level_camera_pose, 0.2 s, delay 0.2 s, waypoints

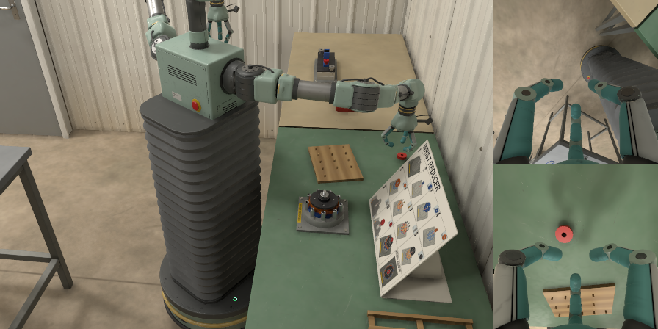R 545 1032 1510, -1 100 0, -56 -1 -83, 45, tips 0 -31 133, 26 15 132, -27 15 132. L -144 769 1981, 0 100 0, 87 0 -50, 45, tips 0 31 147, 27 -15 147, -27 -15 147. Base. Camera 1965, -2 59 81, 100 4 0
R636758628499600500444499417045t500500500i500500500m500500500 L464692745500600500587500450045t500500500i500500500m500500500 B500500500

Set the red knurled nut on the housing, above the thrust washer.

R642766633500600500446500416045 L464692745501600500587500450045m500501500
